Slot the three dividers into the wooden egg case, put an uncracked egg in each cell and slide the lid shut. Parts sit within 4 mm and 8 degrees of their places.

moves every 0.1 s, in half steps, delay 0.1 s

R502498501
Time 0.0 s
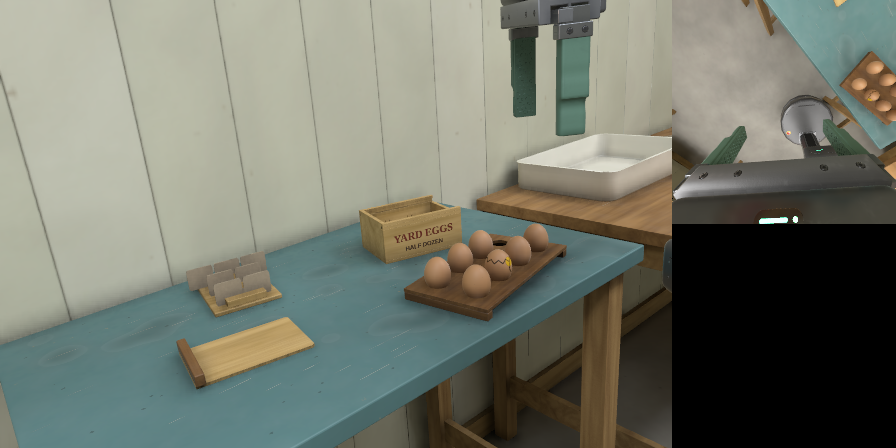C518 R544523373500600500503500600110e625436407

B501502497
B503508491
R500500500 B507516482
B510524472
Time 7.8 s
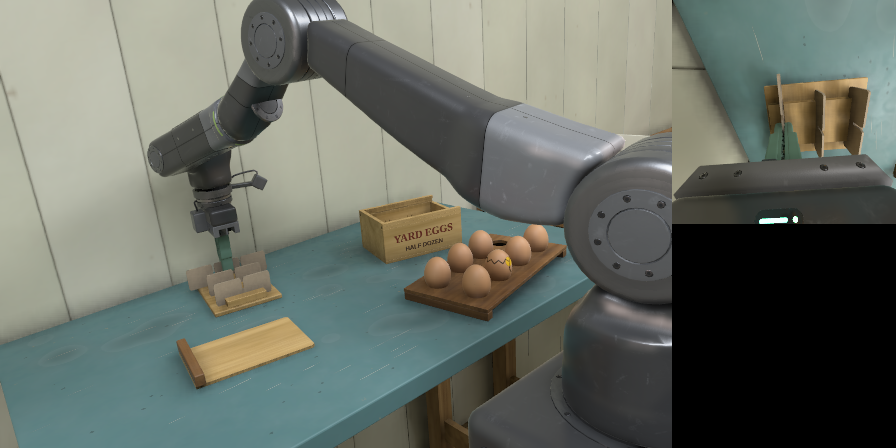C518 R438595490500600500543500410001e489497422

R513404502
R539410509500502500500
R570434518
R599466527498504499500
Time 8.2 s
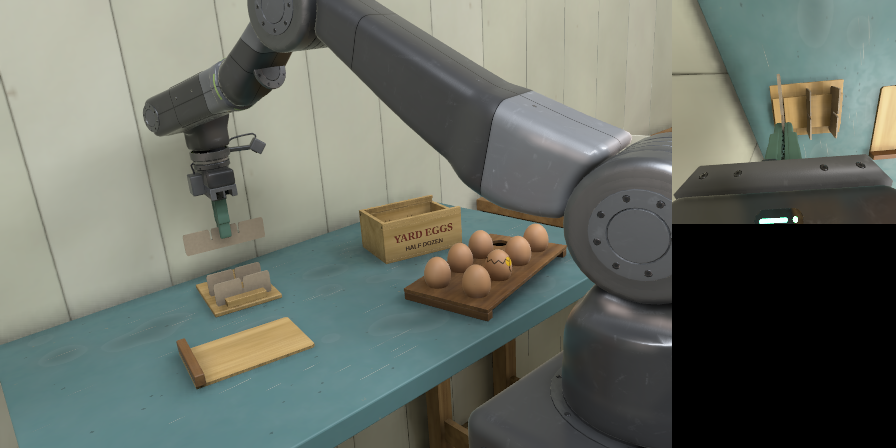C518 R442577491500600501543501410001e494487420

R614488530500504500500
R620500532500504500500
R620500532500504500500
R622504533500504500500
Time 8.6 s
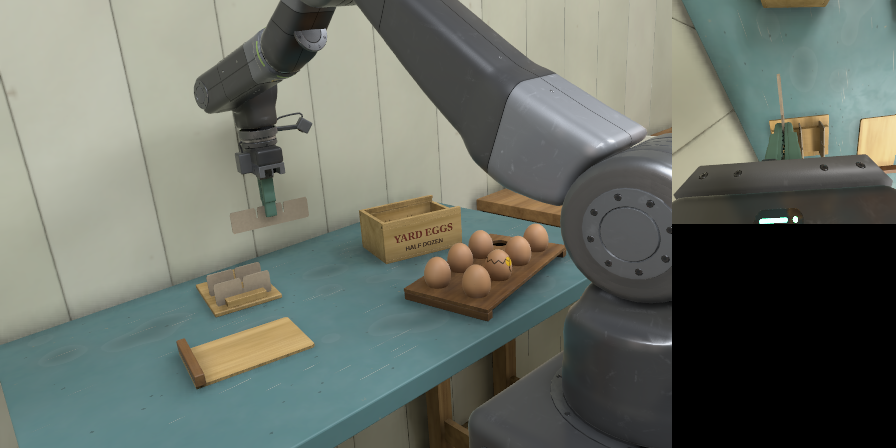C518 R465573497500600500540500408001e506477423

R622502533500504500500
R622502530
R620500532501504498500
R620502532501504498500
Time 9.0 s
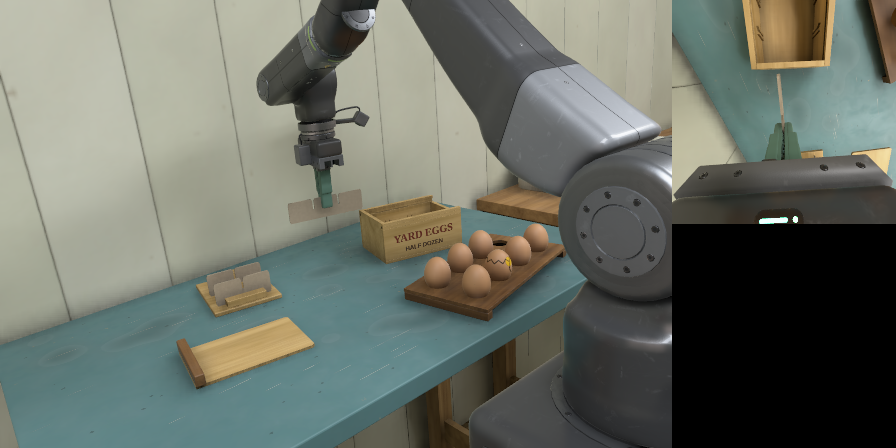C518 R491574504499600500538500407001e519472427

R619502531500504500500
R614502530500504500500
R605502526501504498500
R578500520
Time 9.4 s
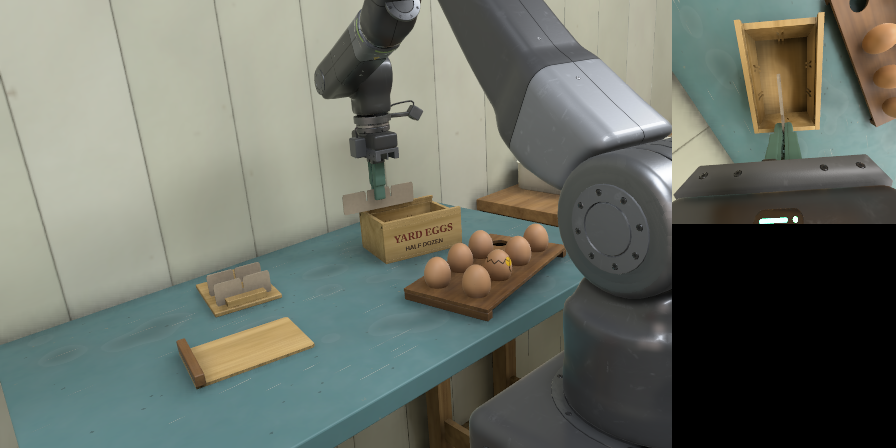C518 R516575511499600500535500406001e531470432

R548498510
R522498503
R507498500
hold
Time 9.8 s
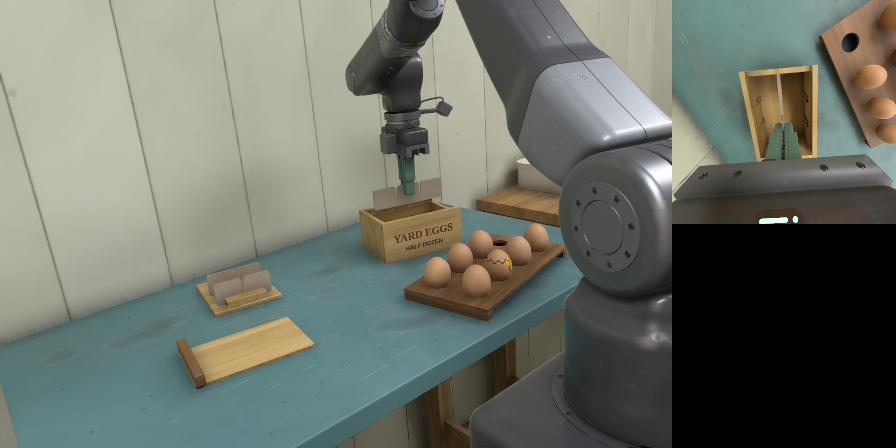C518 R529575514500600500534500406001e537470434

hold
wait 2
R498498496
hold
R498498496
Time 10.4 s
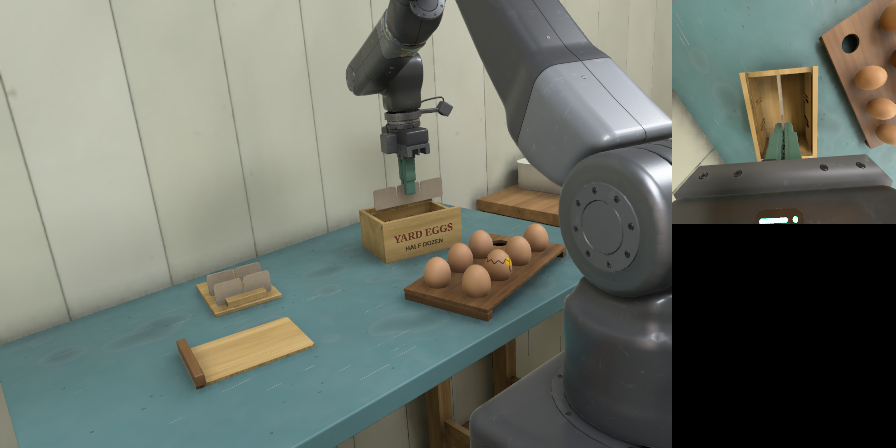C518 R529575514500600500534500406001e537470434

hold
hold
hold
R498514499500502500500
R498532499
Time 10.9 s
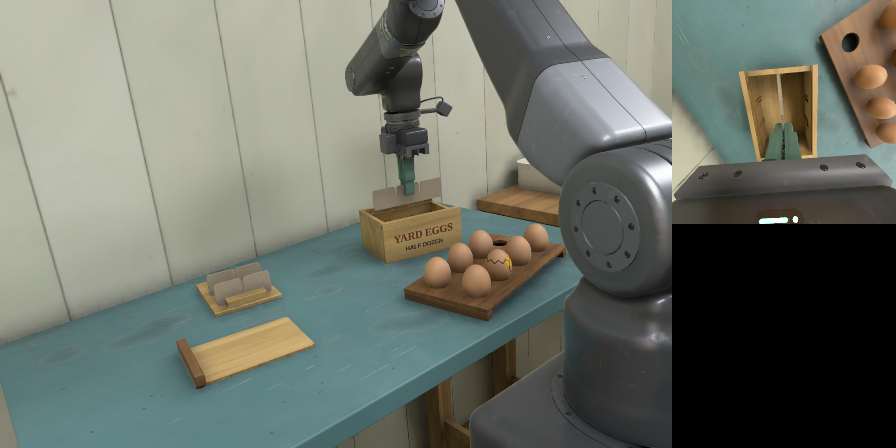C518 R528575514500600500534500406001e537470434

R498546499
R499550497
R499546497
R499540497
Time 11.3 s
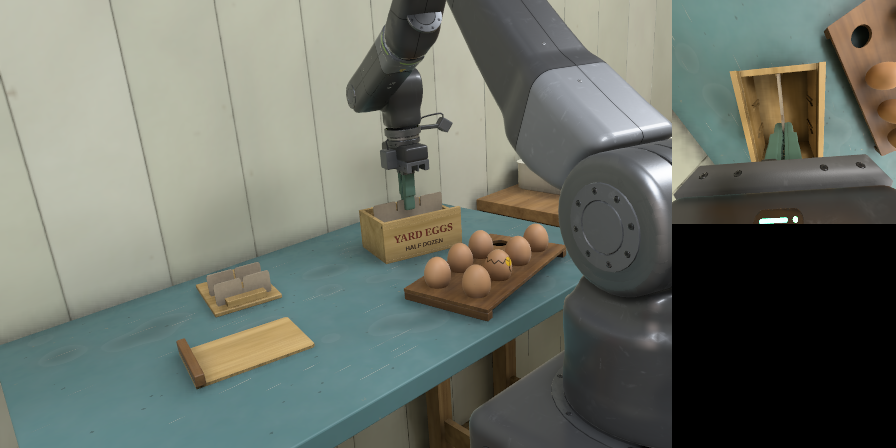C518 R528584514500600500533500406001e536474437

R499536497
R501534498
R501530498
R499526497500500500516
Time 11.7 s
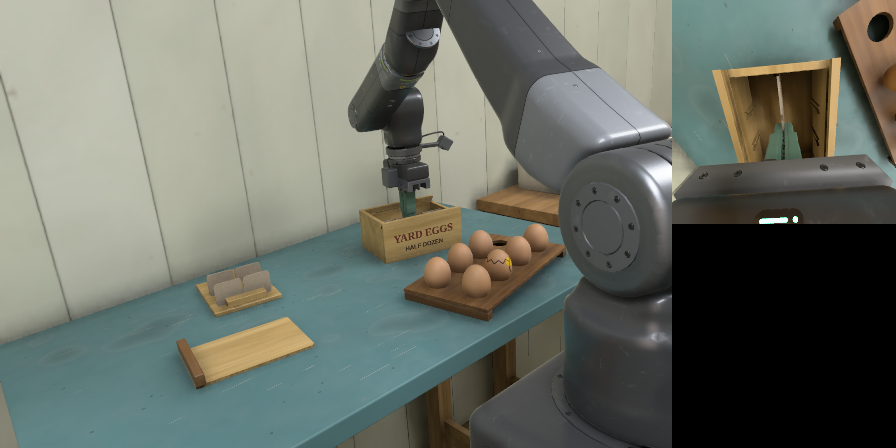C518 R528592514500600500533500406001e535478440

R499514497
hold
hold
hold
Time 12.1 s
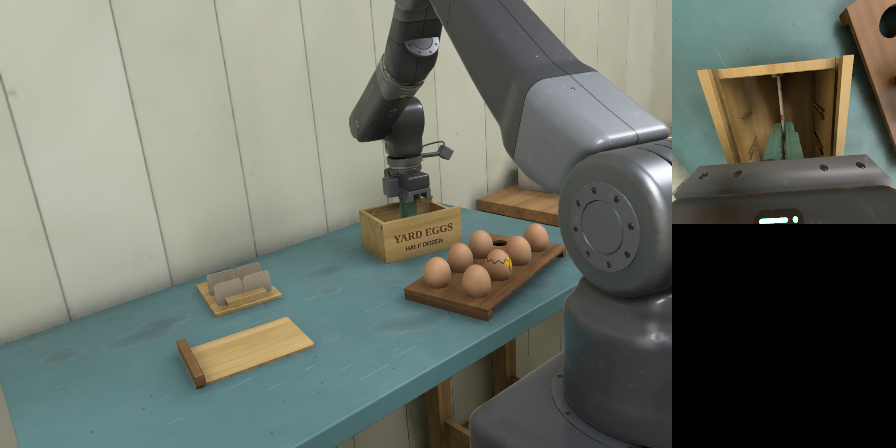C518 R528596514500600500533500406015e534480441

hold
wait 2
R499480497
R499458497
R499428497
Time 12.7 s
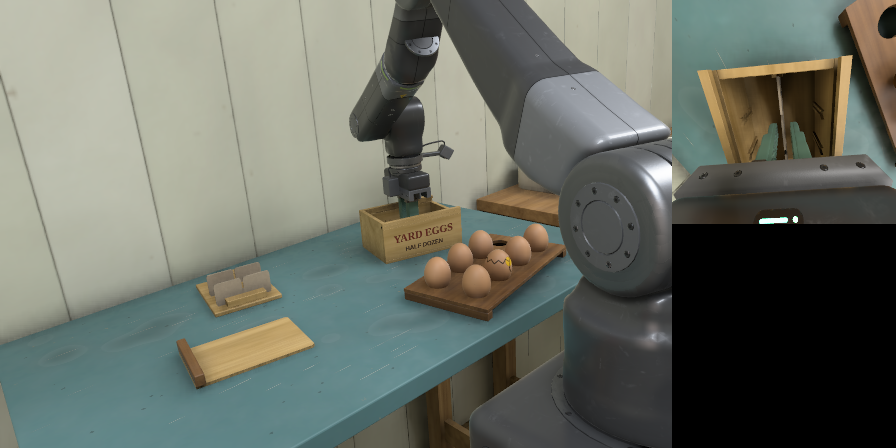C518 R528595514500600500533500406017e535480441

R496410495499500502500
R478416486497500508500
R457442471493498514514
R431474456488496526500
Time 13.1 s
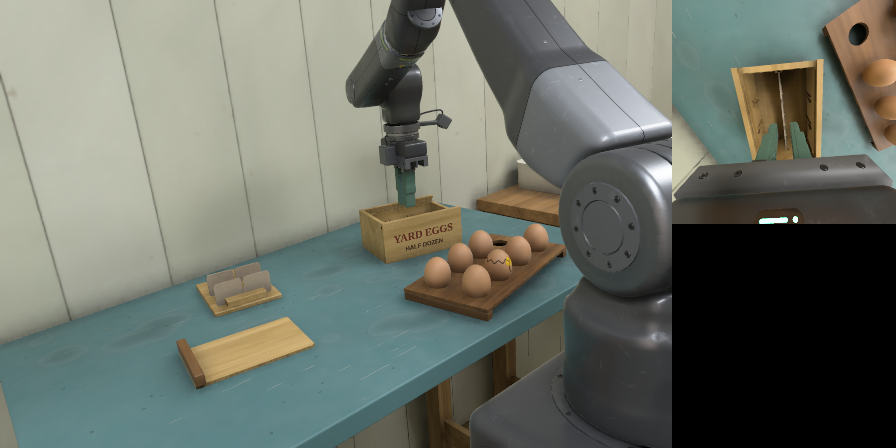C518 R526579513498600499533500406017e536472435

R411498443484496535500
R401510436483496539500
R397512434483496539500
R396514433483498539500
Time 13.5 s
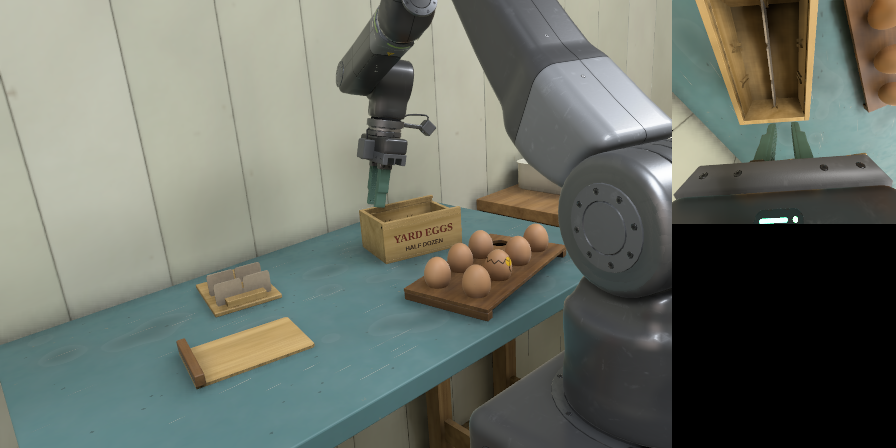C518 R508577503475596489536499407031e535469432

R397514434483498539500
R397514434482496541500
R397514434482496541500
R397514434482496541500
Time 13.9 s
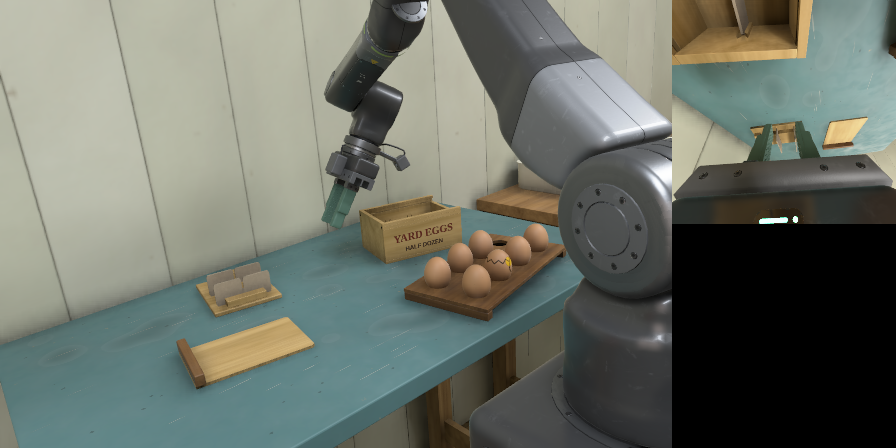C518 R486579489450583477539498408031e531470432

R397512434483496539500
R402514438485496538500
R413512443486498536500
R435510457490498527500
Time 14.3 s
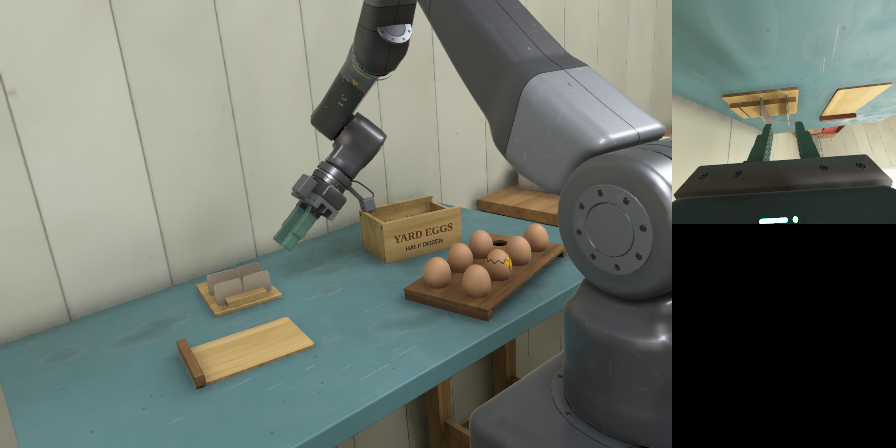C518 R464582476430563467542499409031e525476434

R459506471492498516500
R479502484496500509500
hold
hold
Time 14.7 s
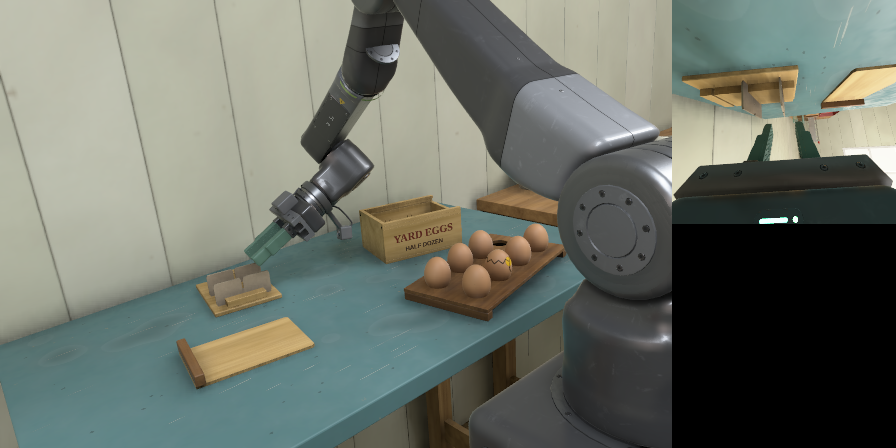C518 R454584470422550463543500410031e521481436

hold
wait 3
R503500499
hold
hold
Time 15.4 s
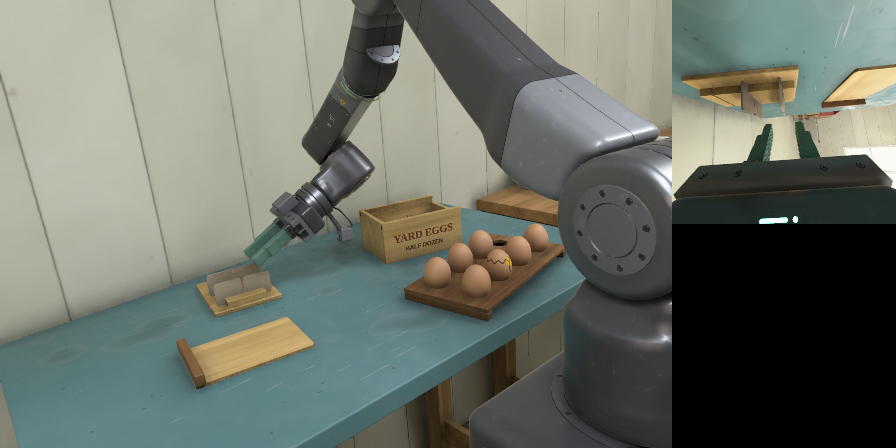C518 R454584470422550463543500410031e521481436

hold
R492510494
R483522489
R472534484
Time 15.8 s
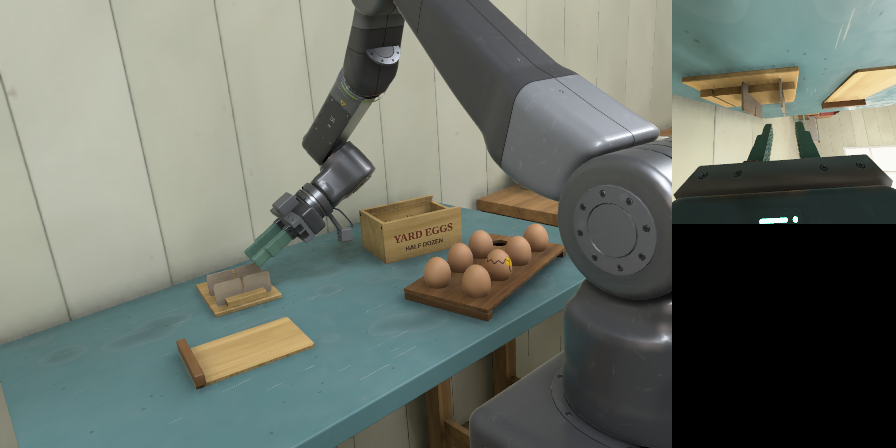C518 R454585470421550463543500409031e521481436

R469540482
R473536482
R482524488
R492512494500500500500
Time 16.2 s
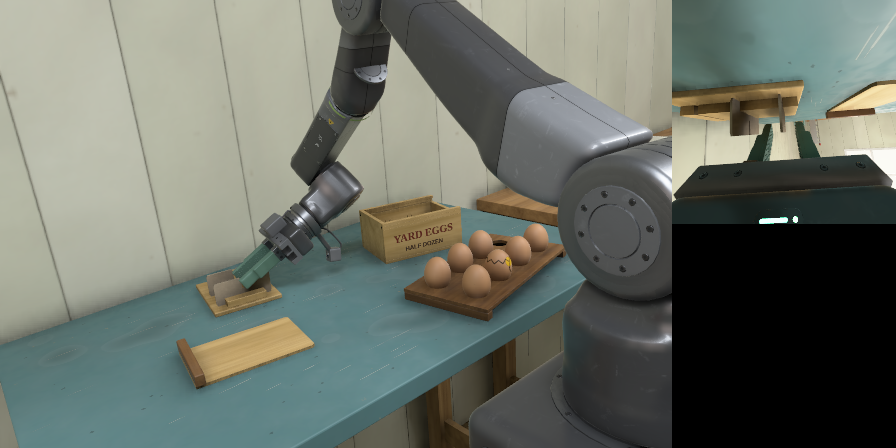C518 R448593467422550463543500410031e516487437

hold
hold
R501498498500500500468
hold
hold
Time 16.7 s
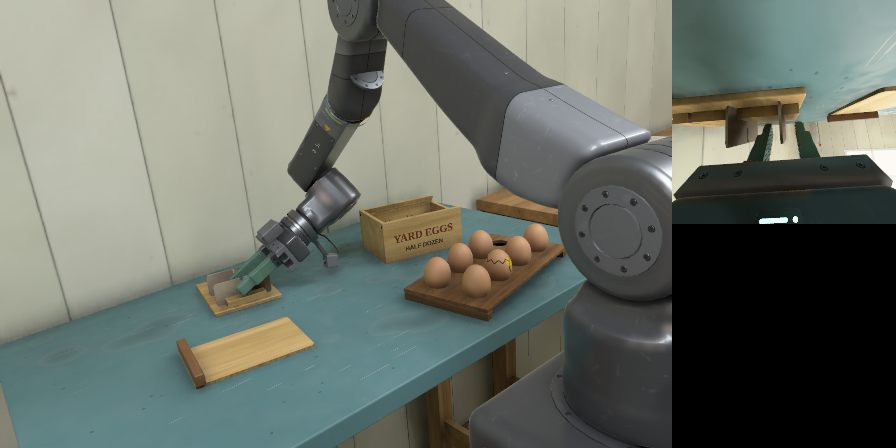C518 R446594466422550463543500410031e515488438

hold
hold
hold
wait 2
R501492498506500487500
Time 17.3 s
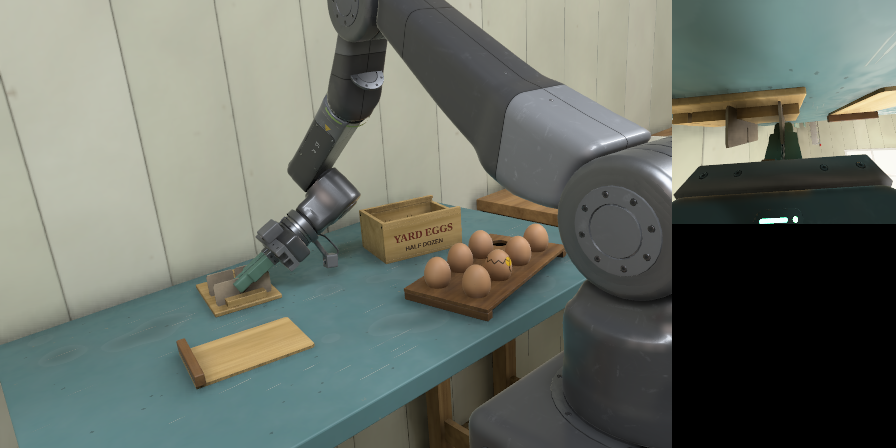C518 R446594466422550463543500410002e515488438

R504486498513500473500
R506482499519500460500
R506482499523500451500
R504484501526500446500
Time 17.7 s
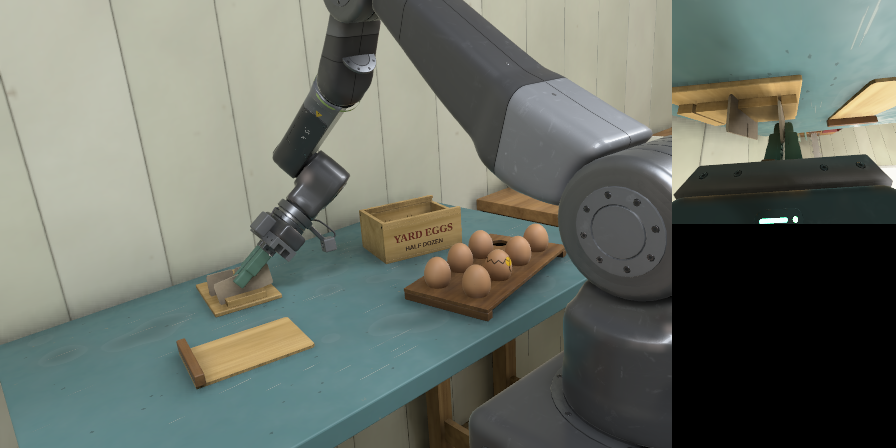C518 R447592466432565467543499410003e513481431

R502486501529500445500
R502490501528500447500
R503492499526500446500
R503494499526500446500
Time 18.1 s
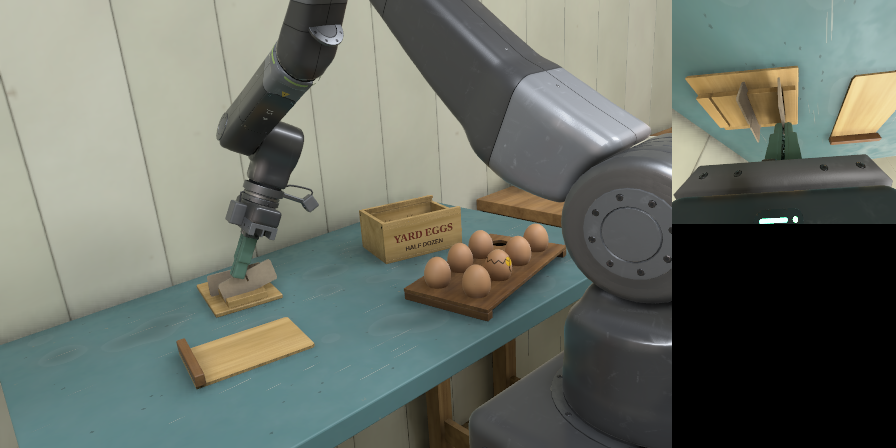C518 R448590467463591482543500410001e505473418

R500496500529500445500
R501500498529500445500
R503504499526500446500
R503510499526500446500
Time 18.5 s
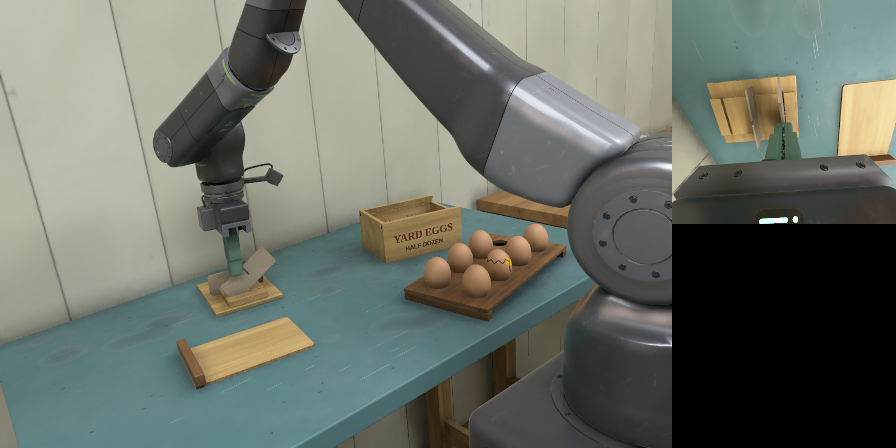C518 R447588467502600501543500410001e494475408

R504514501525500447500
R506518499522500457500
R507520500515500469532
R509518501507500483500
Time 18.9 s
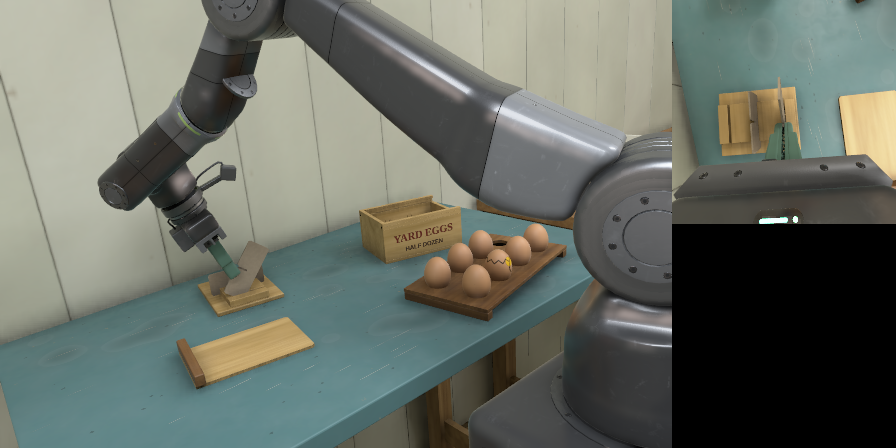C518 R447589467538591519543501410001e482486404

hold
R512516503498500499500
hold
hold
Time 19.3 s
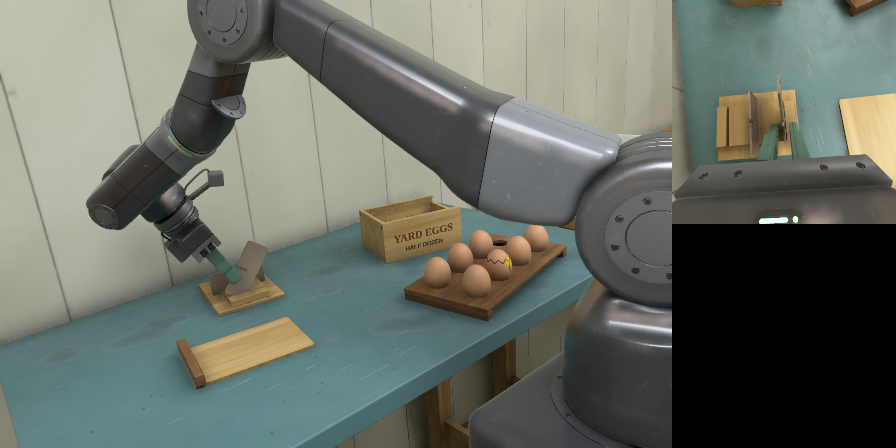C518 R447591467545586522543500410026e479491404

R504496498499500502500
R503496499494500513500
R504494501487500527500
R504492501478500543500
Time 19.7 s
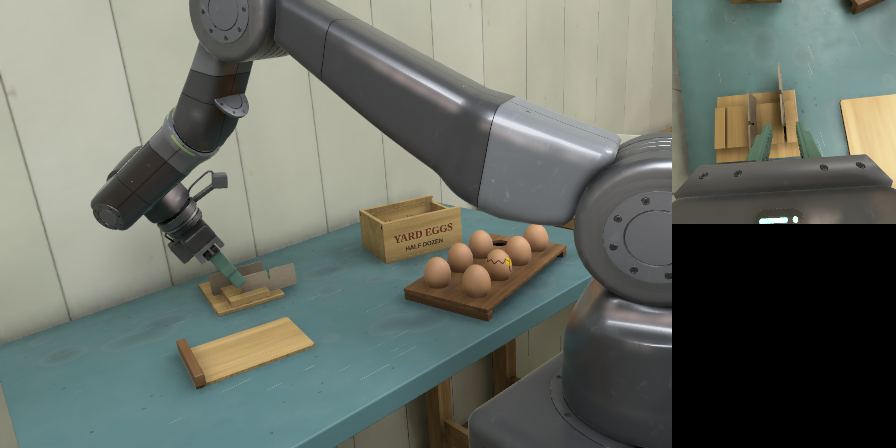C518 R448591467542588520543500410033e481489404

R504490501474500554500
R504488501469500561500
R506486499468500563500
R504488501468500563500
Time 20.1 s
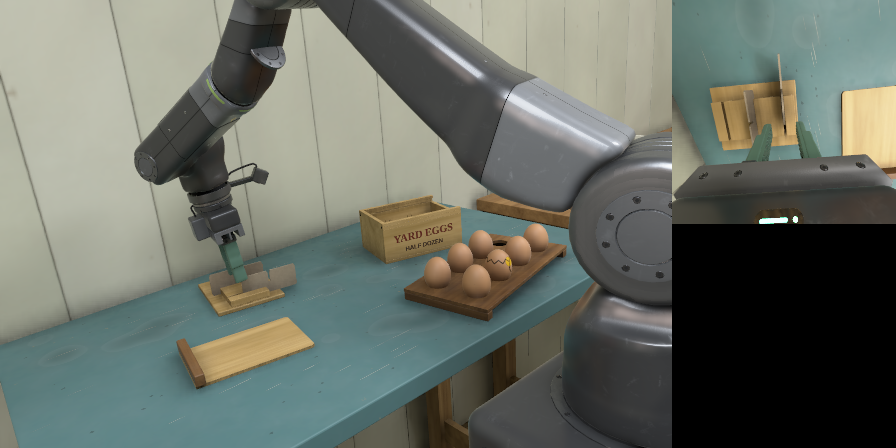C518 R448590467507600503543500410033e493476408

R504488501470500564500
R504488501470500564500
R504488501468500563500
R503488499468500563500
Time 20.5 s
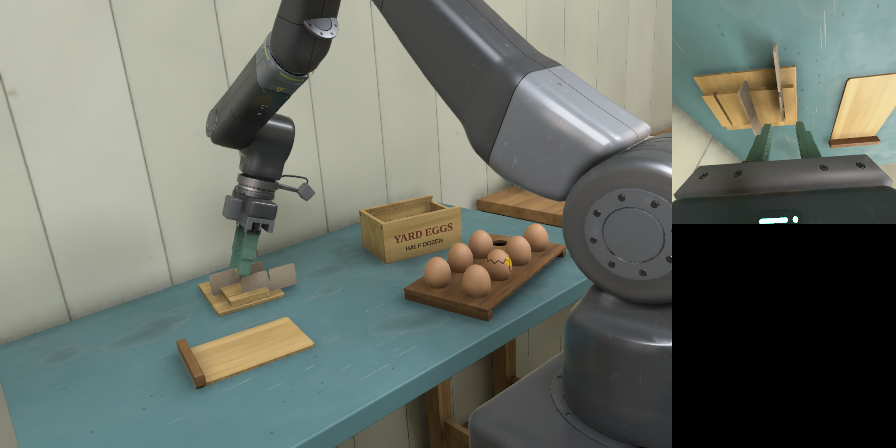C518 R449587467461590482543500410033e507471418

R503488499468500563500
R503488499468498563500
R503490499469498561500
R503490499476500551500
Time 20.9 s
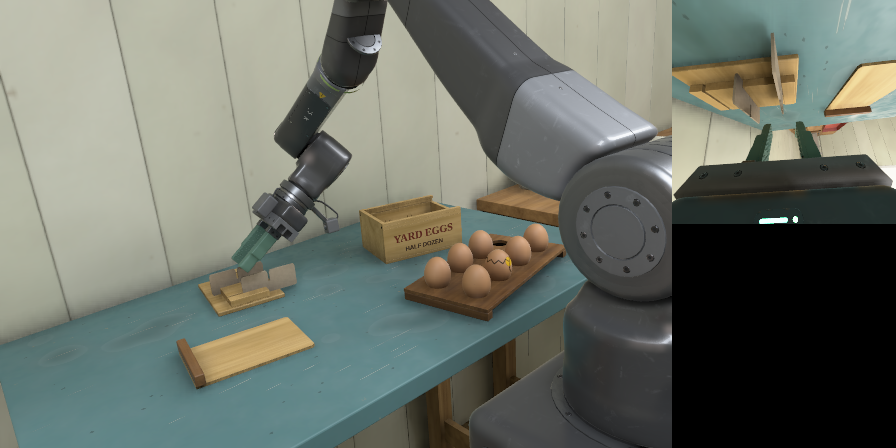C518 R449585468426558465543500410033e517479432

R504492498484500535500
R502496497491498518500
hold
R499498497499500502500
